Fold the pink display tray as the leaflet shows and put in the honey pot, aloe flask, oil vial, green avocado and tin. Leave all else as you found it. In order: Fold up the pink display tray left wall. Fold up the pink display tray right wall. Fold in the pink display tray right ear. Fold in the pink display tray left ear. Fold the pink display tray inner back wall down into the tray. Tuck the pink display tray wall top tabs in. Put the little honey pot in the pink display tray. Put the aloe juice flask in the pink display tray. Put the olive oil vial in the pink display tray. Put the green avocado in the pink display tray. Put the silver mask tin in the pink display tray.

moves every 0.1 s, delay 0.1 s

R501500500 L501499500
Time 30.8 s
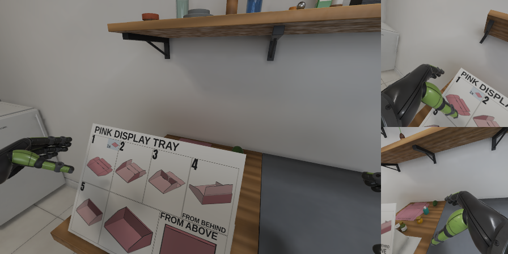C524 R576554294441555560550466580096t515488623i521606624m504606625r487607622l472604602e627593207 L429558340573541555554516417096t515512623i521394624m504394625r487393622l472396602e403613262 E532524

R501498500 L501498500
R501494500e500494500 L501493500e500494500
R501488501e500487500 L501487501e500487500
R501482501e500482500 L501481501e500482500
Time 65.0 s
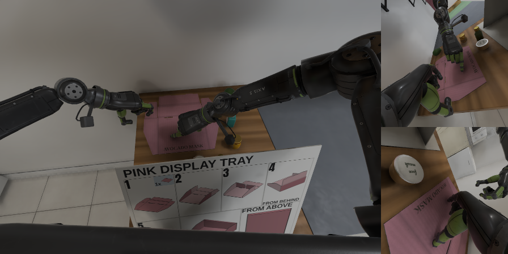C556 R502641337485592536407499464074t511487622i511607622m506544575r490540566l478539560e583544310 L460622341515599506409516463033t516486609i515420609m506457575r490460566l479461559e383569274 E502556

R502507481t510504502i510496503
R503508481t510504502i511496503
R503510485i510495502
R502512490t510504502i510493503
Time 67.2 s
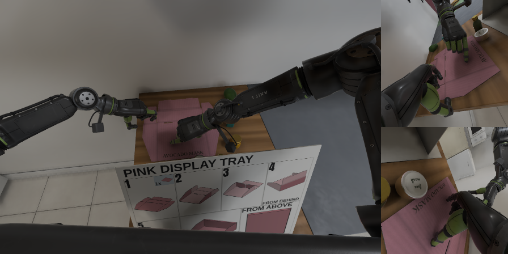C556 R501640332484592537407498464074t515486622i515607623m506544575r490540566l478539560e583543310 L461638344515599505408516465033t516486609i515420609m506457575r490460566l479461559e388577278 E502556

L501516500
Rt512513504 L505510500e503502504
L509504500
Rt512514504 L511500500
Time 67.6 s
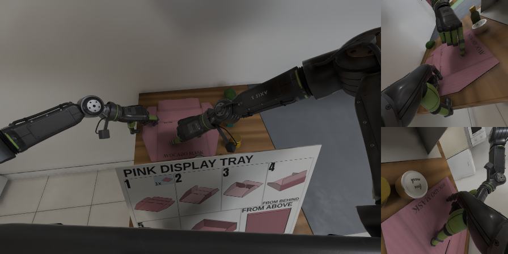C555 R501640332484592537407498464074t515487622i515607623m506544575r490540566l478539560e583543310 L462644345515599506408516464033t516486609i515420609m506457575r490460566l479461559e390578279 E502556

L510500500
L507500500
L506500499t500499500
hold
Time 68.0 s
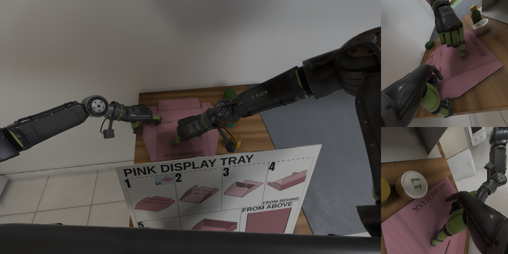C555 R501640332484592537407498464073t515487623i515606623m506544575r490540566l478539560e583543311 L464644345514599506408515464034t515488609i515420609m506457575r490460566l479461559e391579280 E502556

Rt512515503
Lt501498500
hold
Lt501497499
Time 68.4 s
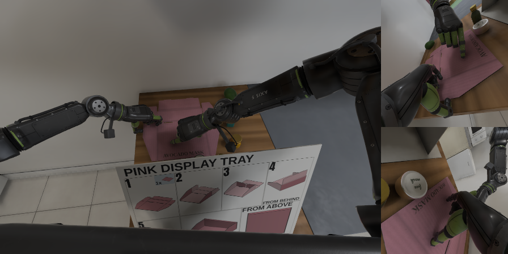C555 R501640333484592537407499464074t515486622i515606623m506544575r490540566l478539560e583543311 L465644345514599506408515465034t515488609i515420609m506457575r490460566l479461559e391579281 E502556

hold
Rt512516504
R503514492 L507498500t501496499
R502514492 L509495500
Rt511517504 L510490500
L509486500
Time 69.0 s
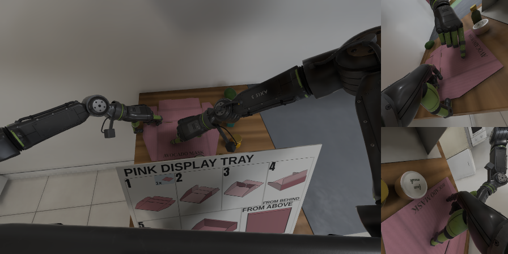C555 R501640332484592537407498464073t517486623i516605624m506544575r490540566l478539560e583543311 L465643345514599506408515465035t514489610i515420609m506457575r490460566l479461559e391578281 E502556

L511483500t502494498
Rt509518504 L513482500t503493497
Ri509486504 L516482500t503492497
L516484500
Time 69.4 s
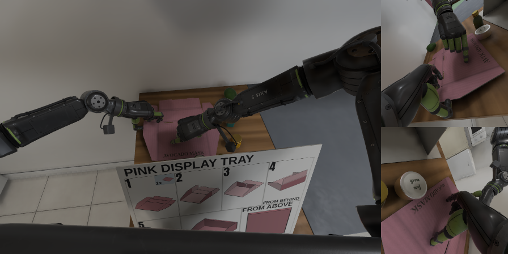C555 R501640332484592537407498464073t517486623i516605624m506544575r490540566l478539560e584543311 L467636346514599506408515465036t515489610i515420609m506457575r490460566l479461559e391576282 E502556

R504515492t508519505 L502492498t503492497
R505515493498498497500 L483501497
Rt508518504 L478511497t500499500
L485518498t499504502
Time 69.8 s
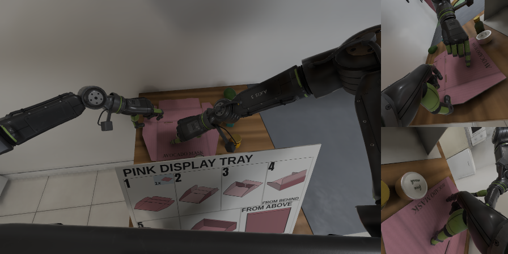C555 R501640332484592537407499464071t516489623i516606623m506544575r490540566l478539560e582542311 L465634345514599506408515465028t517481607i515420609m506457575r490460566l479461559e388575280 E502556

L495519500t498505502
Rt508516504 L501515500
L507508500
Rt507515504 L512502501
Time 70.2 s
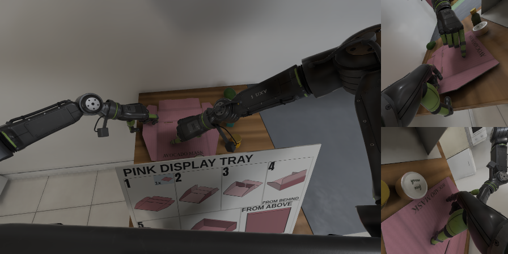C555 R501640332485592537407499464071t516489623i516606623m506544575r490540566l478539560e582542311 L462642344515599506408516465033t515486609i515420609m506457575r490460566l479461559e389579279 E502556

L514498502
L514496501e505498509
Rt507513503 L514490500
L514483501
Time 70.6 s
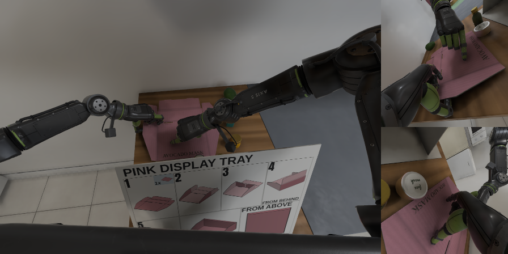C555 R501640332484592536407498464071t516489623i516606623m506544575r490540566l478539560e582542311 L467642345515599506408516465033t515487609i515420609m506457575r490460566l479461559e391578282 E502556

Ri508486504 L517480501501500498500
Rt506513503i508486504 L520481502502500495500
L523485502502500493500
L524490502503500492500t501498499
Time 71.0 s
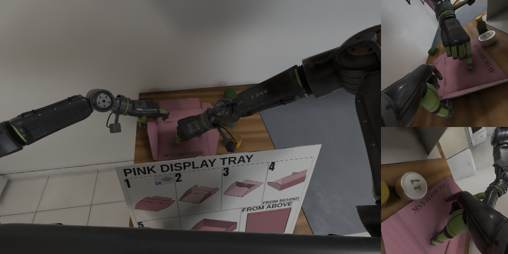C555 R501640332484592536407499464072t516488623i515605624m506544575r490540566l478539560e582542311 L474635346518598507408520465034t515487609i515420609m506457575r490460566l479461559e392577284 E502556

L525495502503500491500
L525500502503500492500
L520506501503500493500t500498499
L514510501502500495500t500498500
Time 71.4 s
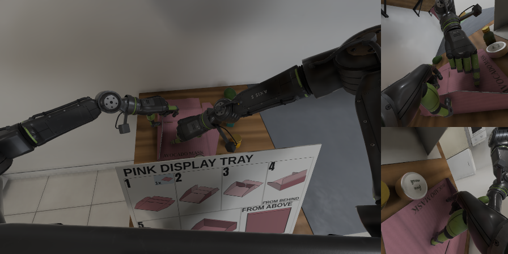C555 R501640332484592536407498464072t516488623i515605624m506544575r490540566l478539560e582542311 L486633347531594512412534466033t516486609i515420609m506457575r490460566l479461559e396584285 E502556

Rt506514504 L507508500501499497500
hold
hold
hold
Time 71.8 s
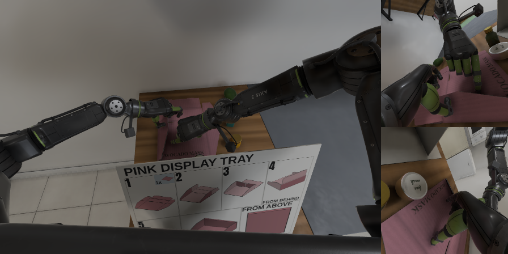C555 R501640332484592536407498464071t515488623i515605624m506544575r490540566l478539560e583543311 L488634348535593514414538466032t516486608i515420609m506457575r490460566l479461559e397585285 E502556

hold
hold
Lt500499502
Rt505512503
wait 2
Rt506512503
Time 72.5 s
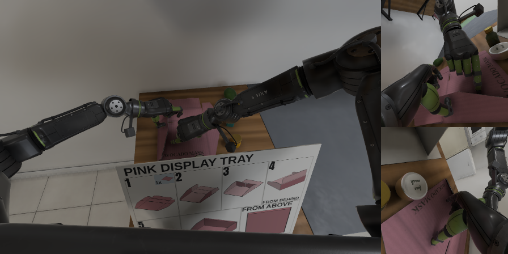C555 R501640332484592536407498464072t515488623i515605624m506544575r490540566l478539560e583543311 L488634348535593514414537466033t516486608i515420609m506457575r490460566l479461559e397585285 E502556

hold
Lt500499502
Lt499499502
hold
hold
hold
hold
Lt500498502
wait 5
Rt506511503
hold
Lt499497502
hold
hold
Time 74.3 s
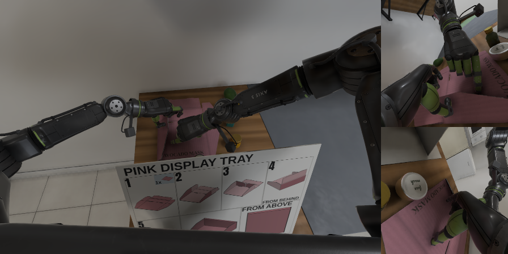C555 R501640332484592536407498464072t515488623i515605624m506544575r490540566l478539560e583543311 L488634348535593514414537466033t515487609i515420609m506457575r490460566l479461559e397585285 E502556

Rt506510503
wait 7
Rt506511503
hold
Ri509487504 Lt500496501
hold
hold
hold
L498494499
R504513494498498497500 L493482499e491488498
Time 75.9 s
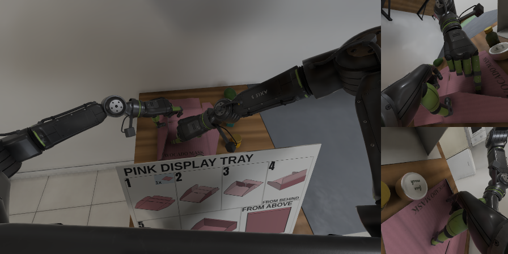C555 R501640332484592536407498464071t515488623i515604624m506544575r490540566l478539560e583543311 L488634348535593514414537466033t515486609i515420609m506457575r490460566l479461559e397585285 E502556

R505502495495499498500 L492471499
R508491499491500498500t503511503i504484504 L493467497501501501500t501499500
R517489513489502499500t501514501i498484499 L498472493502501504500t500502499
R527490528487503500500t498509498i494492495 L503481489503501507500t500505504i500495508
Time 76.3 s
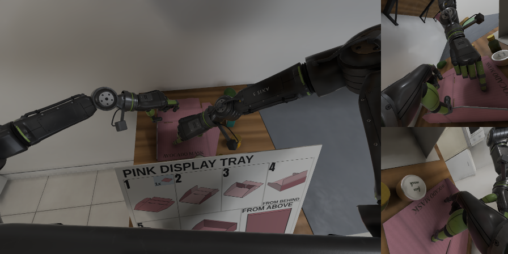C556 R503637332486595528407496465055t518497626i520592628m506544575r490540566l478539560e585541309 L484622346534593514413537467030t516483610i515420609m506457575r490460566l479461559e392577283 E502556

R534495534486504501500t497506495i496496490 L507490486505502510500t500510511i500486516
R535498537487504501500t498505491i498497490 L509496485506503512500t497514514
R535499538487504501500t500508485i500497492 L510499485507503512500t498510509i500494506
R532500536488504501500t500504492i500496492 L510500484507502512500t503506504
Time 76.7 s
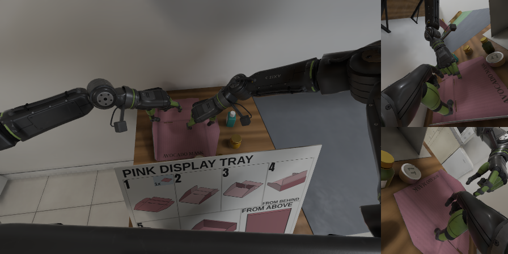C556 R515636345485598511405489471042t515507621i515584618m506544575r490540566l478539560e589547308 L486618342522596520408527472047t515494621i515407624m506457575r490460566l479461559e391573285 E502556

R525505527491503500500t500503495i500498498e489530503 L509500484507502512500t503501501
R516509516494502500500t500507499i501492497m500500498r500500498l501501498 L509502485507503513500t502501500
R508513506t500502498i500500499m501500500r500500499l500500499 L509504486507503514500t498501500
R502514501t500504499i500496499m500500499r500500499l500500499 L508506486507503514500
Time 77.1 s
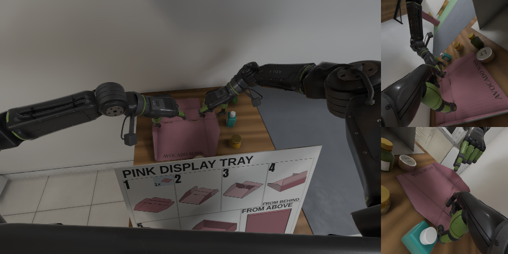C556 R527639357484599497404484478029t515516611i516577611m506544573r490540565l479539559e585560309 L490619335503595531403510478053t516499625i515406626m506457575r490460566l479461559e396573289 E502556

R500509499500500499500t500507499i500494499m500500497r500500497l500500497 L507512488505502509500
R500502499t500498498i500502499m500500501r500500501l500500501 L506520490503501504500
Rt500495499m500500502 L503528494501500502500
Rt500492499l500500502 L501531498
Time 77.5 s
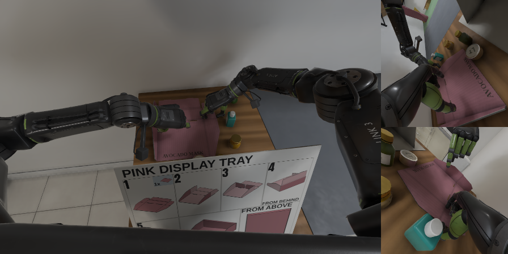C556 R527643357485599497404484478027t515518609i516576610m506543573r490540565l478539558e583561309 L492626331493593537402500481054t515500625i515406626m506457575r490460566l479461559e399579291 E502556

L500531499
Rt501496500 L500529499
L501523499
L501517499
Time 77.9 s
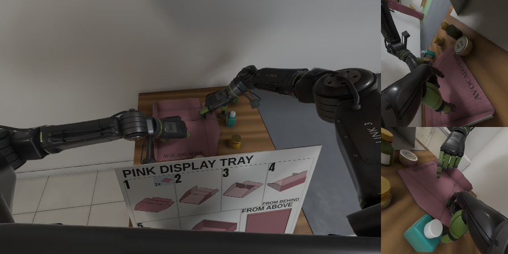C556 R527643357485599497404485478034t515513608i515579610m506544574r490540566l478539560e583561309 L492640331492593537402500481054t515500625i515406626m506457575r490460566l479461559e401584288 E502556

R498500499t500498501 L500512499t501499500
R494500499 L498511500t502491501i502506501m500500498r500500498l500500499
R492500500t500500501 Lt503484501i503512501m500500497r500500497l501500497
R492501500t500501500 Lt503481501i503514501m500500497r500500497
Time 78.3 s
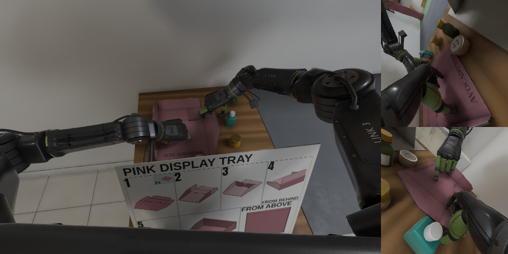C555 R526643358485599497404485478036t516511609i515579610m506544574r490540566l478539560e582562310 L493640332493592538402501481056t512503624i513408626m506456574r490460566l479461559e401585289 E502556

Lt503482501m500500497r500500497l501499497
Rt500502500 Lt504487501i502511501m500500497r500500497
Lt505493501i502506501m500500497r500500497l500500498
Rt499503500 Lt505496500i502503500m500500497r500500497l500500498
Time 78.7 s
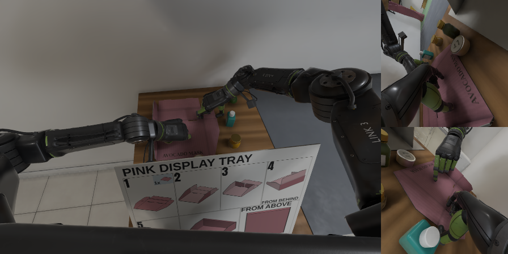C555 R524643358485599497404485478035t516512608i515579610m506544574r490540566l478539560e581562310 L493640332494592538402501482047t510496624i513411626m506456569r490460561l479460555e401585289 E502556

Lt505499500i502501500m500500497r500499498
Re495496502 Lt505500500i502500500m500500499l500499500
Rt499503500e492492503 Lt505501501i502499501m500500501r499499501l500500501
Re492493503 Lt505501501i502498500m500500503r499500502l500500502
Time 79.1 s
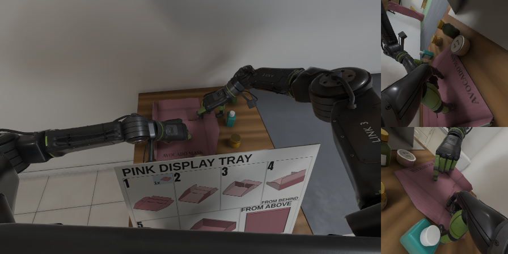C555 R524643358485599497404485478034t516513609i515579610m506544574r490540566l478539560e580560311 L493640332494592538402501482048t510496624i513411625m506456567r490459559l479460554e400585289 E502556

R496500499e491493503 Lt505502501m500500503r500500503l500501503
Rt499503500e492494502 Lm500500503r500500503
Li502498500l501500502
Rt498503500 Lm500500502r500500502
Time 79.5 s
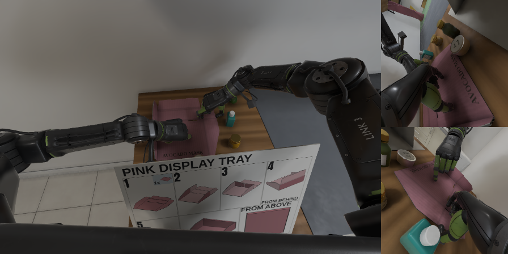C555 R524643358485599497404485478033t516513609i515579610m506544574r490540566l478539560e577557312 L493640332494592538402501482048t510496625i513410625m506456571r490459563l478461557e401585289 E502556

Lt505503500l500500501
hold
Li502497500m500500501l500500501
R494499499 L496512500
R491497498t498504500 L497513500r500500501
R489493498e501499500 L497513500
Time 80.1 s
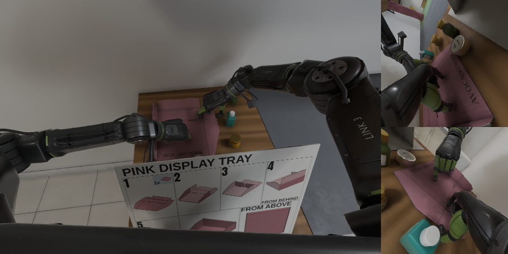C555 R524642358486599497404485478034t516512610i515579610m506544574r490540566l478539560e577557312 L493640332494592538402501482048t510497624i513411625m506457573r490459564l479460558e401585289 E502556

R490488498e504495499 L496513500498499501500
R491484498t500507498e505492499
R489482497t500508497e506493499
R486483497e503495500 L496513499
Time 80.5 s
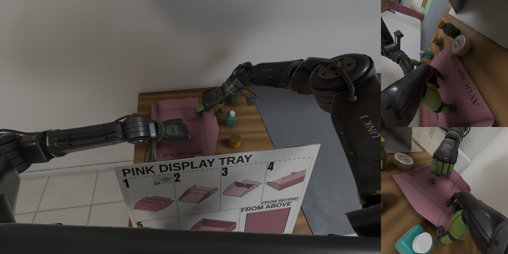C555 R522638358486599497404485478036t514511611i515579610m506544574r490540566l478539560e580554311 L493640332494592538402501481050t510499624i513412625m506457573r490459565l479460559e401586289 E502556

R484485496t500508496e501495500 Lm500500501
R493490497e505498498 L495513499
R511498499t501507497 L494513499
R521508501t501502500
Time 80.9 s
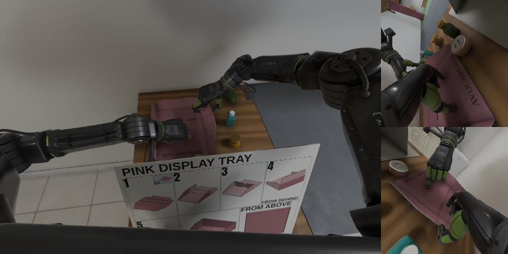C555 R520632357485599497404485477029t514517607i515580610m506544574r490540566l478539560e583553311 L493640332494592538402501481049t510498624i513411625m506457574r490459565l479460559e401586289 E502556

R517516502t501497502
R508519501t501496502
R501517500
R496511499t500498500
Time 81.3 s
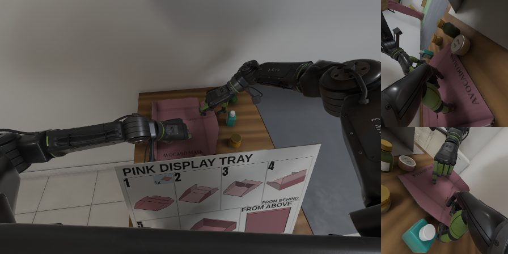C555 R526638358485599497404484478031t515516608i515580610m506544574r490540566l478539560e584558310 L493640332493592538402501481049t510497624i513411625m506457574r490459565l479460559e401585289 E502556

R494505497
R492500493
R489498490
R488492488
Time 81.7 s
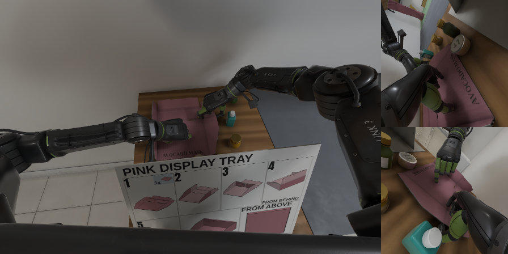C555 R524642356485599497404485477033t516514608i515580610m506544574r490540566l478539560e583559310 L493640332493592538402501481049t510497624i513411625m506457574r490459565l479460559e401586289 E502556

R488484487
R486480490500500502500
R482481493499500505500t500501500
R479485495498500507500
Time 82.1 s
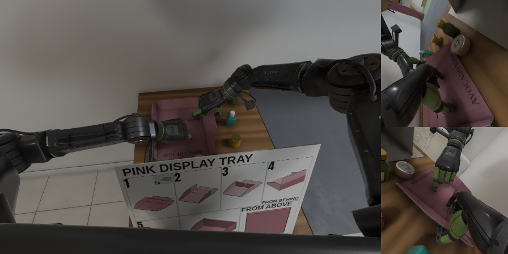C555 R519636351484599497404484477034t515513609i515580610m506544574r490540566l478539560e585554310 L493640332493592538402501481049t510498624i513411625m506457574r490459565l479460559e401585289 E502556

R476489496497500508500
R475494497497500509500t501502500
R474500497498500510500
R477505497499500508500t501502499
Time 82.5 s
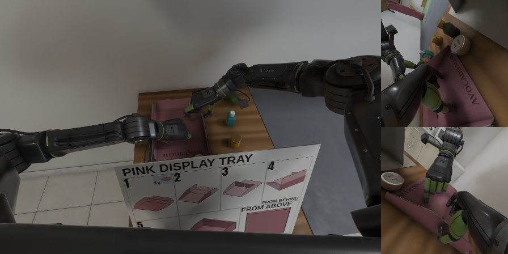C555 R508631350471595493407470478034t515513610i515580610m506544574r490540566l478539560e583558310 L493640332493592538402501481049t510498624i513411625m506457574r490459565l479460559e401585289 E502556

R483509498499500506500
R490508499499500504500t500502499
R494506498
R494505497
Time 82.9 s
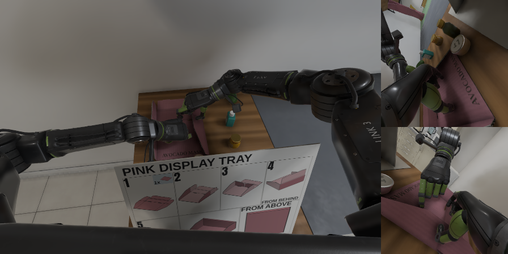C555 R503633350464593493409463479033t517513608i515580610m506544574r490540566l478539560e581562311 L493640332493592538402501481049t510498624i512411625m506457574r490459565l479460559e401585289 E502556

hold
Rt499501502i500501501
R498497498t497496512i499509513
R503486499t496490517i499513516
